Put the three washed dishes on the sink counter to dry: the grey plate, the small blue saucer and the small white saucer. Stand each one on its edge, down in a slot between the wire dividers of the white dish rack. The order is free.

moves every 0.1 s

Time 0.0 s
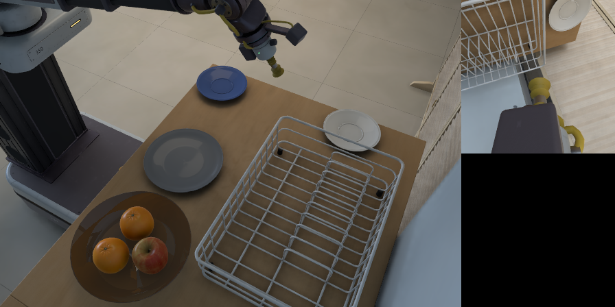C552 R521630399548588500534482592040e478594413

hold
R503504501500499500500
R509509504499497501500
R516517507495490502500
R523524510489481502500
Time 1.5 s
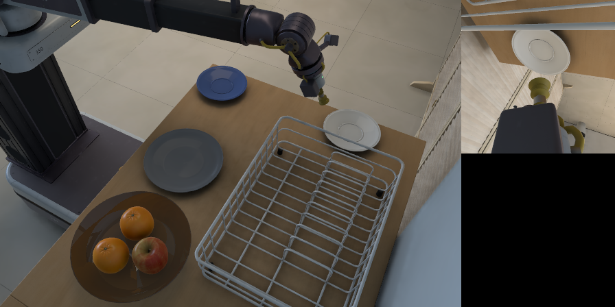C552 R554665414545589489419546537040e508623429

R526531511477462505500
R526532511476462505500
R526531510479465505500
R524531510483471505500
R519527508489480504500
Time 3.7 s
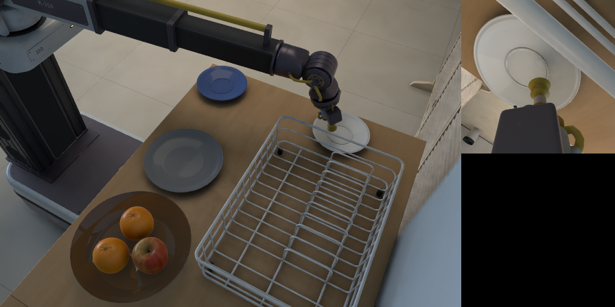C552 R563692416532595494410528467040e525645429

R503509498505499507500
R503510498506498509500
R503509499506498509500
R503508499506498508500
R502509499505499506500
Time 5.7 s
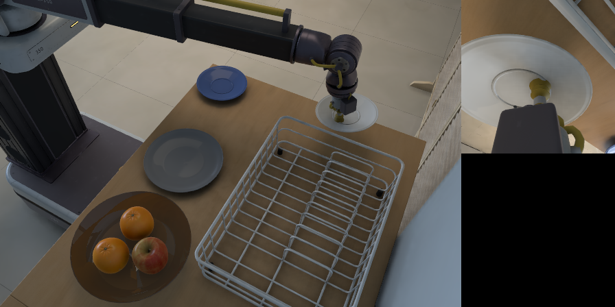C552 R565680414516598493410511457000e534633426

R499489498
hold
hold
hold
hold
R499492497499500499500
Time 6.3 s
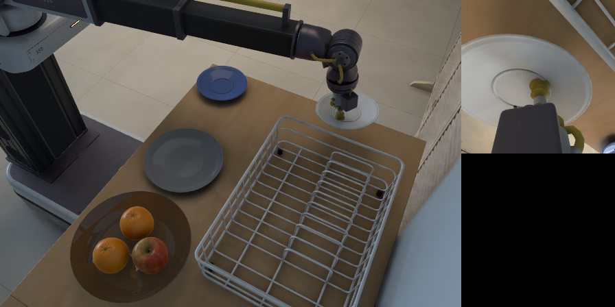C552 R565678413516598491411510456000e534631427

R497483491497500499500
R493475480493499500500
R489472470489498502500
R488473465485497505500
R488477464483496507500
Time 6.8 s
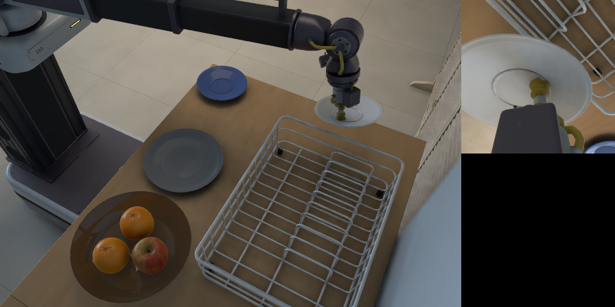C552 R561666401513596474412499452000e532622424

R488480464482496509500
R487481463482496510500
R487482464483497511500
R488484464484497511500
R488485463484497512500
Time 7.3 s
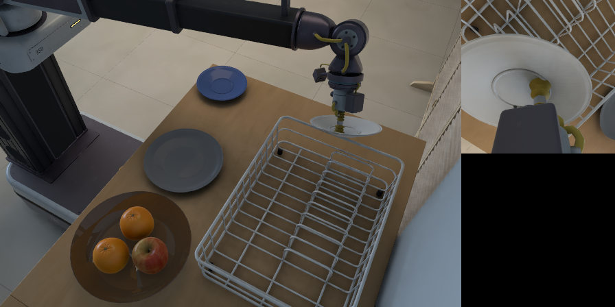C552 R554657383499585448418469452000e532618419

R488485463484497513500
R487486463484498513500
R487487463485499513500
R487488462486499514500
R488488462486499515500
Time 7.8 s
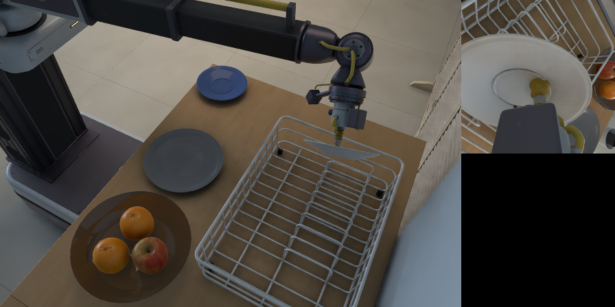C552 R549651366484569429429442460000e534620411

R488488463486500516500
R487489463487501516500
R487491462487501516500
R487492462488501516500
R487493463488501517500
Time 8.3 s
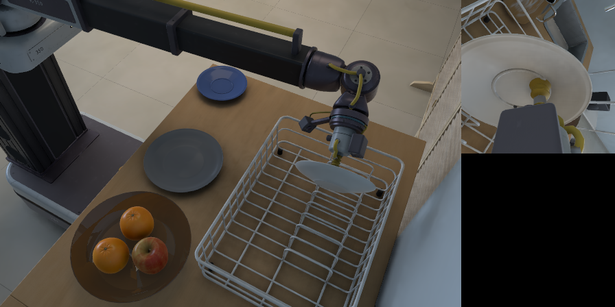C552 R542646345466541415451415478000e536626399

R487493462489502517500
R487497460490503517500
R486500458491504516500
R486508460493504512500
R488515467497503508500
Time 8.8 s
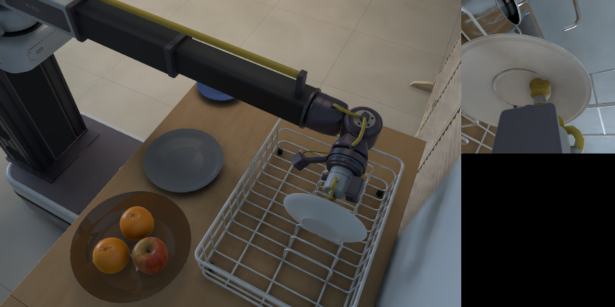C552 R535647325454518413474404494000e536637382

R494524482
R499528496500501502500
R503529506
R504530508
R504528506
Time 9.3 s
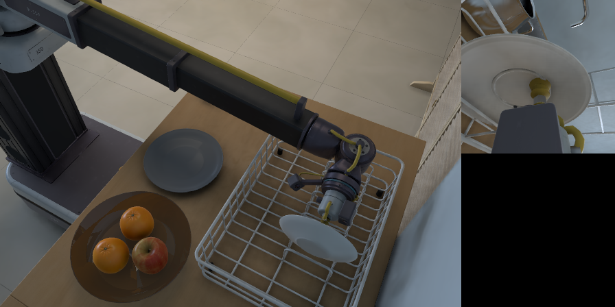C552 R535660323452516414477403495000e537650379

R502526504
R501523502
R500518501
R500514501
R500511501
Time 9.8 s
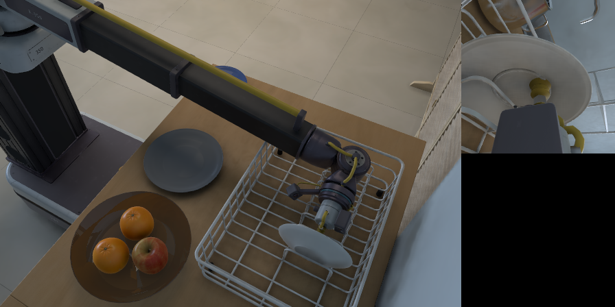C552 R536671325452516414477403495000e538660380

R500506500
hold
hold
hold
R500500501500500500530
R501499502
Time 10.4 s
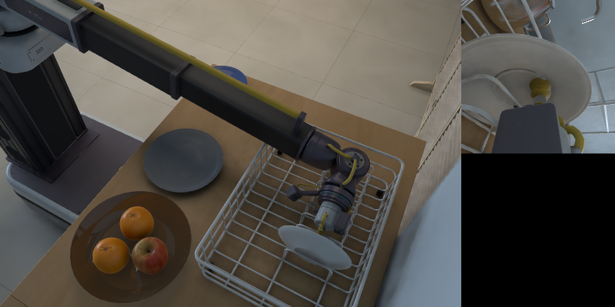C552 R536672325452516414477403494000e538662380

R502499504
R504498507
R506495512
R509491516
R508489515
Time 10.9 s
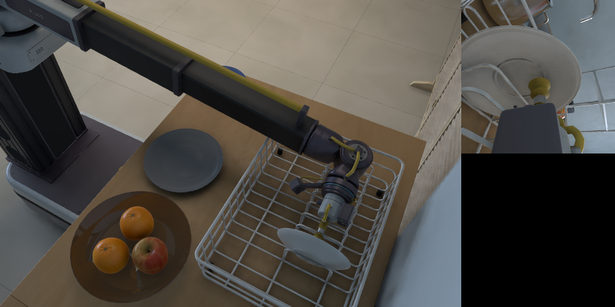C552 R538670329452516414477403494040e540660384

R507489512
R504493507
hold
hold
hold
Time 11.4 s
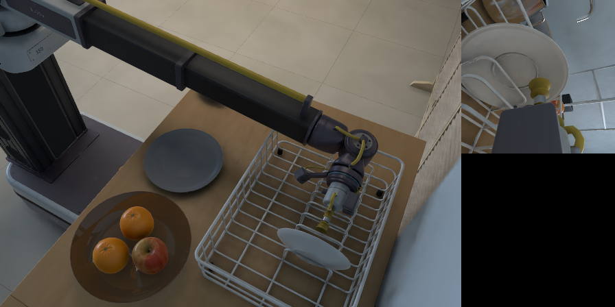C552 R540667333452516414477403494040e542657387

R501494507500499499500
R501489515500498498500
R498484529501497495500
R493485539503496493500
R488488547505495489500
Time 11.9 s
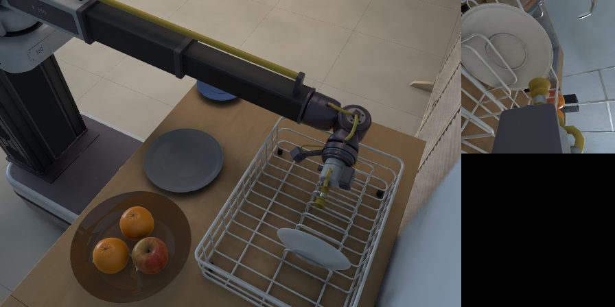C552 R539662345457522412470405491040e538651397

R485493550507495486500
R482496548509496484500
R482498547510496483500
R480500546511496483500
R480501546511497483500
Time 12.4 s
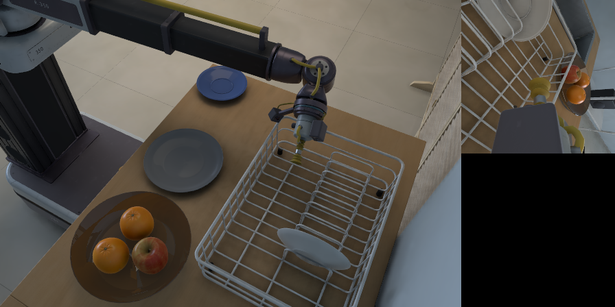C552 R530660369474546415446420473040e522639419

R480502545511497484500
R480504545511498484500
R479504544512498484500
R479505545512499484500
R478505545512499484500
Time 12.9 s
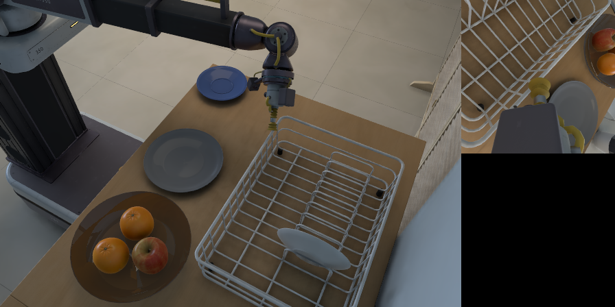C552 R519662392492566426428445458040e502631436

R478507544513499484500
R477507544513499485500
R477508545514500485500
R478508545514501486500
R478508544514501486500
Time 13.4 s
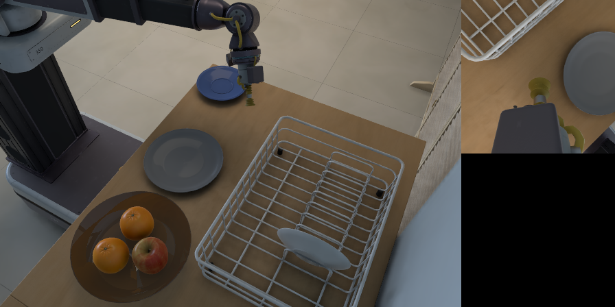C552 R509666412510580441418473449040e481628450

R477509544515501487500
R476511544515501487500
R477512544516502488500
R477512544516502488500
R477513544517503489500
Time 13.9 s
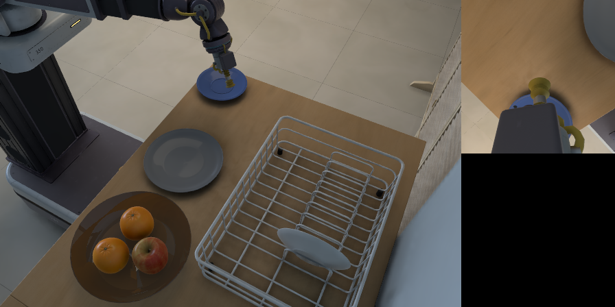C552 R497672437529589465414508449040e461630461

R477514544517503490500
R477516545517502492500
R476518545516502494500
R478521542513501497500
R483521535509499499500
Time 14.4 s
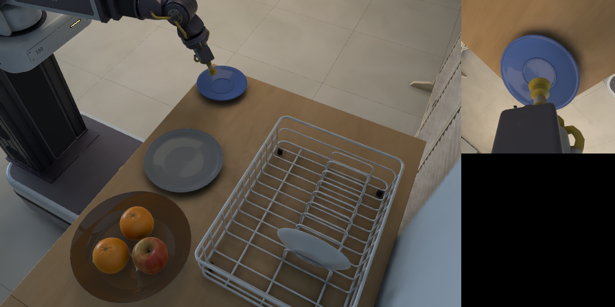C552 R485681459538592487414529457040e444636471

R489520524505498501500
R494517514503498502500
R499510506501499502500
hold
hold
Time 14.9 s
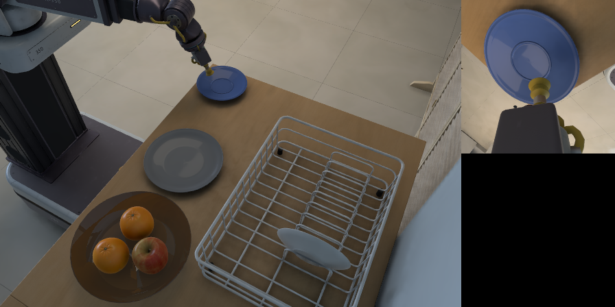C552 R483686464536593491415529457040e442641475

hold
R501505499502500503460
R502510498504499505500
R504515497506498508500
R505516497508498511500
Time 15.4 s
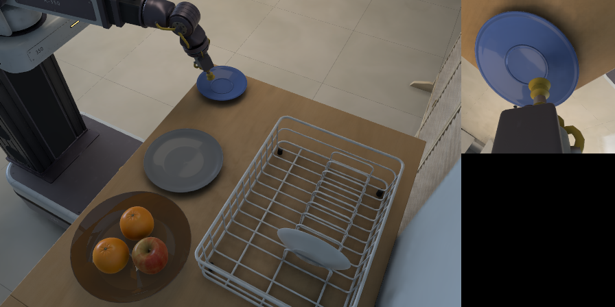C552 R484691463529596497413525457000e445642473

R505517498509498512500
R504516498508498511500
R503515498507498509500
R503515499505499507500
R503514500
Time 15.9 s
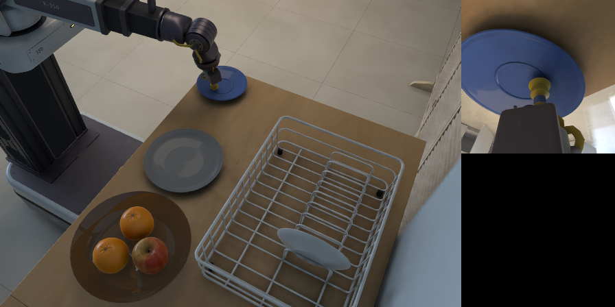C552 R486699462513599509411516457000e456648466

R502512501
R501508500
hold
hold
R500494499500500499500
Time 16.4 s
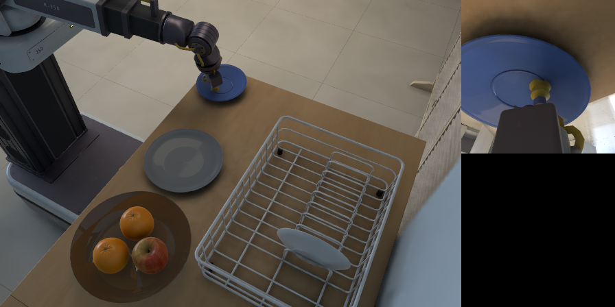C552 R487701462513599509411515457000e457650466

R501485497499500497500
R503472493497500495500
R505464487495500494500
R508462481493499495500
R510465477491498497500
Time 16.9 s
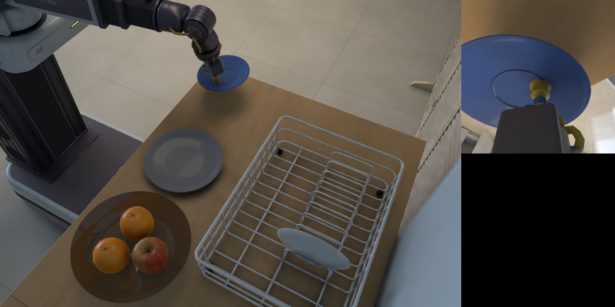C552 R489686456520598502413518455000e456640464

R509473479491498499500
R507482484493498499500
R504491491496499499500
hold
hold
hold
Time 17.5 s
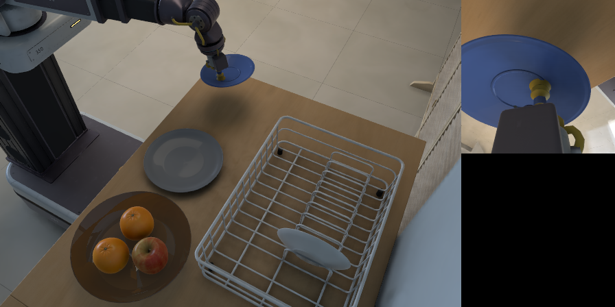C552 R492680451521598494414515452000e458633462

R502491496499500499500
R504483489498501498500
R509477478495501498500
R514475468492500500500
R518475460487498503500
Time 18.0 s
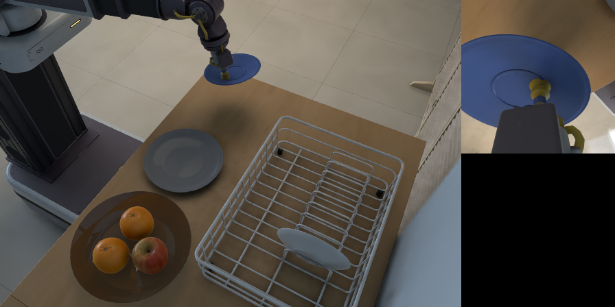C552 R496670441522597485414512451000e461627458

R519476456484497506500
R519479455482497508500
R519481455482497509500
R519482456482497510500
R519483457483497511500
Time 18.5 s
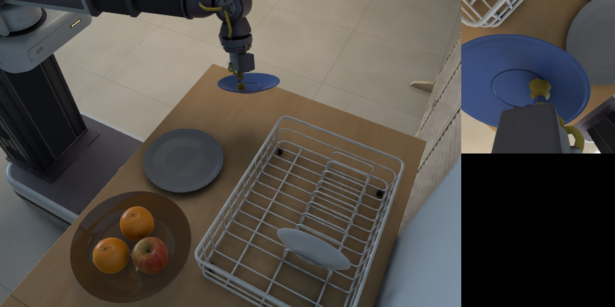C552 R504661421510591460416486447000e476620449

R519484456484498511500
R519485455484498512500
R519486455484499513500
R519486456485499513500
R519487455485499514500
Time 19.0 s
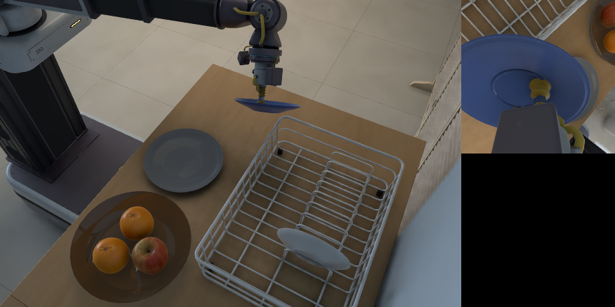C552 R515654396492576435426452453000e494619438

R518487455486500515500
R519488456486500515500
R520489456486500515500
R519490456487501515500
R519491456487502516500
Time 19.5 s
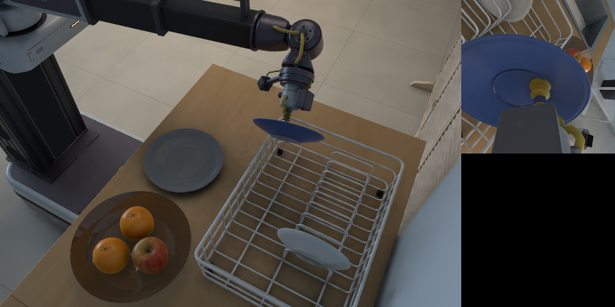C552 R524649376476556421440427467000e513623424

R518491455488502516500
R519493456488502516500
R519493456489502516500
R519495455489502516500
R520498453490503515500
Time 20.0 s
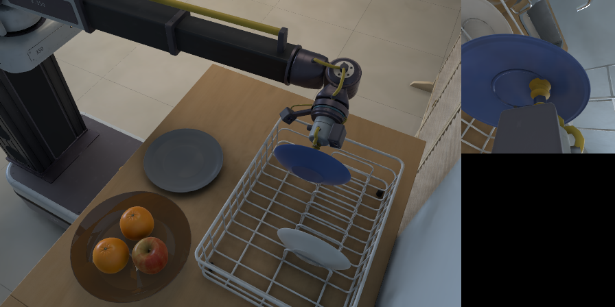C552 R534645351459527413465407487000e530631406

R521502451492504513500
R519508457495503509500
R513515467498502506500
R508523484
R505528497
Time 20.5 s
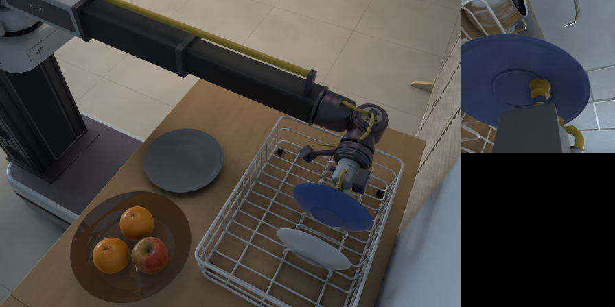C552 R541652335452516414477403494000e542642389

R504529505500500500500
R504529508
R503528506
R501526504
R501522502
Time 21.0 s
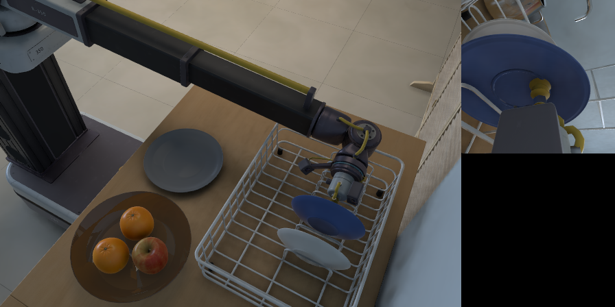C552 R543667337452516414477403494000e544655391

R501518501
R501514501
R500511501
hold
hold
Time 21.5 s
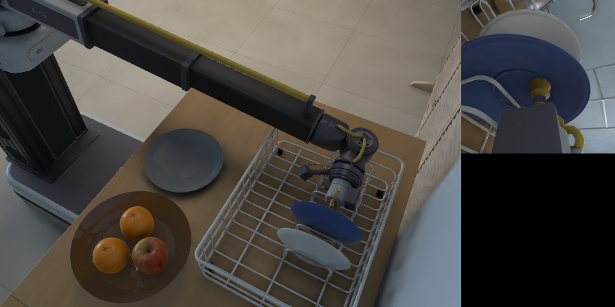C552 R543672338452516414477403495000e544661391

hold
R500501501501500500530
R501501502
R502501504
R504499507
R506494512
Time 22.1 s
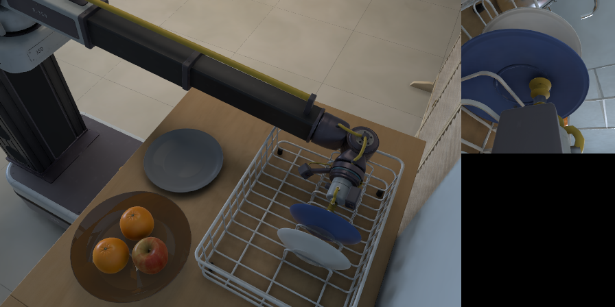C552 R544672339452517414477403494040e545661393

R508490516
R509489515
R507489512
R504493507
hold
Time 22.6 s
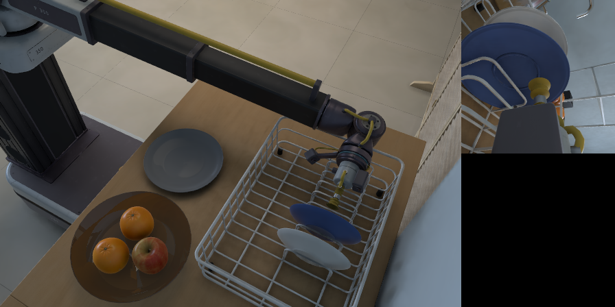C552 R547667345452517414477403494040e548657398

hold
hold
R500493506500499499500
R499486514500499497500
R489482525502498493500
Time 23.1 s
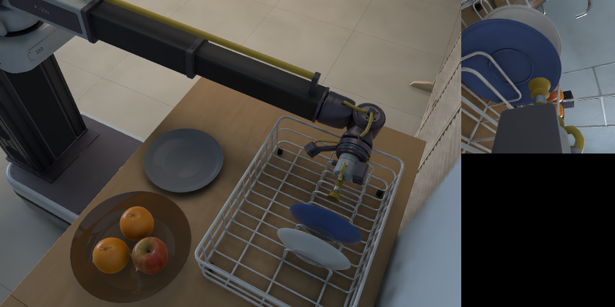C552 R547664349454518413474404493040e547654401

R478485531505497489500
R470490531508497485500
R468494528510497483500
R468499524510498482500
R467501523510499482500
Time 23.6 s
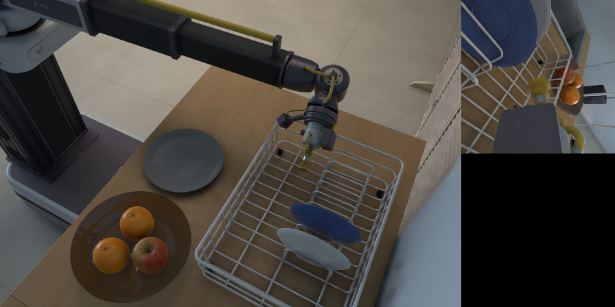C552 R534660362465539415453414480040e528641414

R467502521511500482500
R466503520511501482500
R465505520511501482500
R466506519511502482500
R466506518511502482500
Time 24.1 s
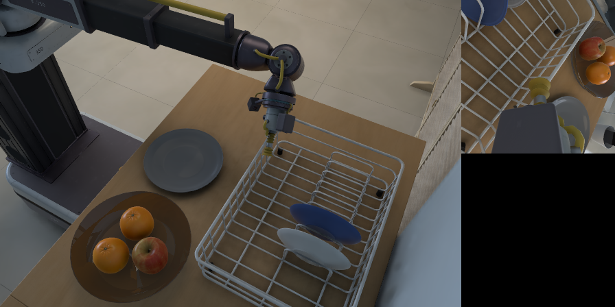C552 R515663373481565426427441466040e504632420

R466507518511503483500
R466508518511504483500
R466508517511505483500
R466508517511505483500
R467509517511505484500
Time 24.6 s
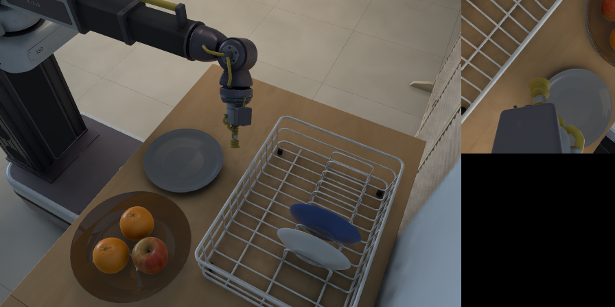C552 R498667382499581441411472464040e480629423

R467510516512506484500
R467510516512507484500
R467511516512508484500
R467511515511508485500
R468512514511508485500
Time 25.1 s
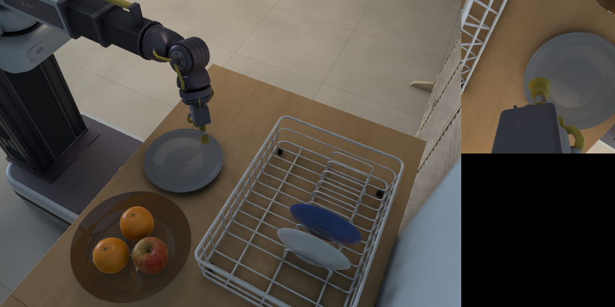C552 R482672390515589457404504474040e456630425

R468513514512509485500
R468514514512510486500
R469516514512510487500
R467521514511509490500
R468524513510508493500
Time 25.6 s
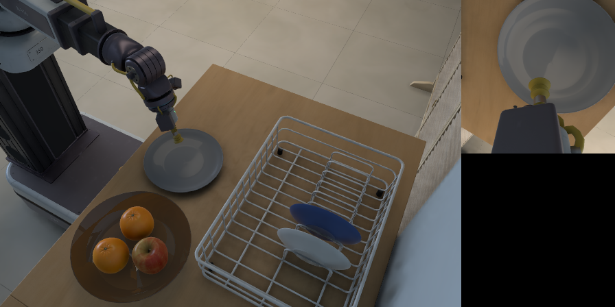C552 R465681397529591471404528493040e434636427

R477523509507506497500
R488519505505503500500
R496511501
hold
hold
hold
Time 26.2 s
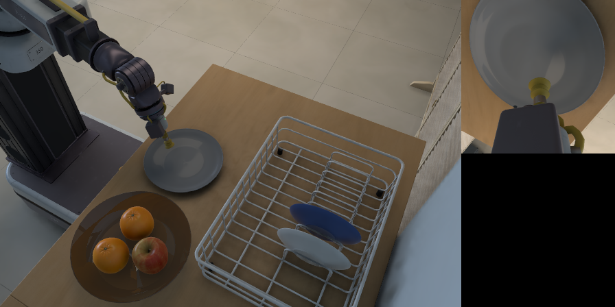C552 R461687399529592475405530498040e428641428

R502505499503500501460
R503510497506499503500
R504514495510498505500
R504514494512498507500
R504515494513498507500
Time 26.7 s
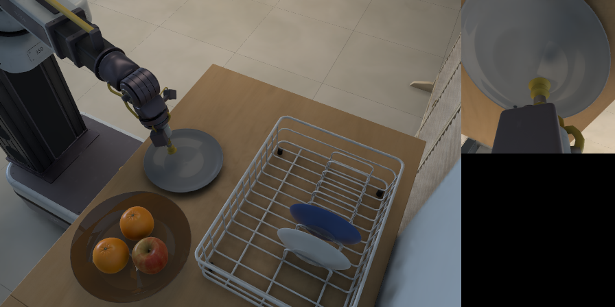C552 R462692398524596487403524500000e432644421

R504515495512498507500
R503514496510498506500
R503513498508499504500
R503513498
R502513499501500501500
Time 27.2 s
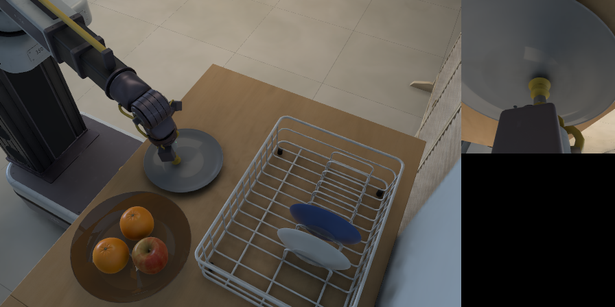C552 R464699396516599503401516501000e438649412

R501508500
hold
hold
R500501500
hold
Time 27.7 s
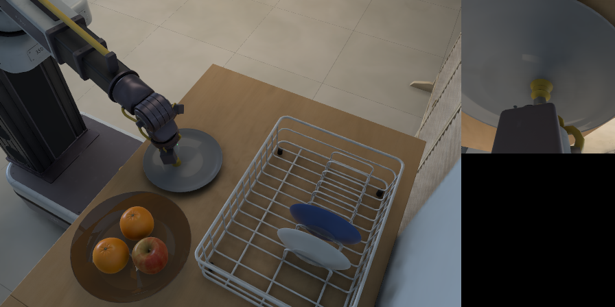C552 R464701396515599502401515500000e439651412

R500496500
R500488499499500498500
R503476498497499497500
R507465496494497497500
R511460494492495499500
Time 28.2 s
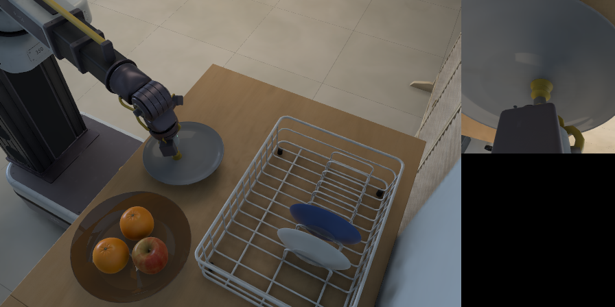C552 R466691395517598497402517497000e439644413

R513462493490493501500
R513469493490493503500
R510478494492495503500
R506487496495497502500
hold
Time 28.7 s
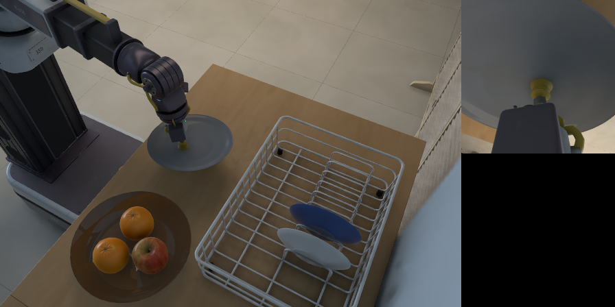C552 R471679392514598486402512486000e445633415

hold
R500499500
R500499500
R500498500
R501490499499499499500
R504480498496498499500
R511471494493496501500
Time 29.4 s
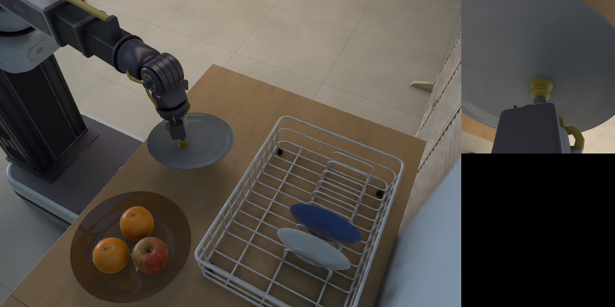C552 R471676391514598484402512485000e445630415

R518466490490494504500
R523467487487492507500
R525471486486491510500
R526476486487491512500
R528478484487491513500
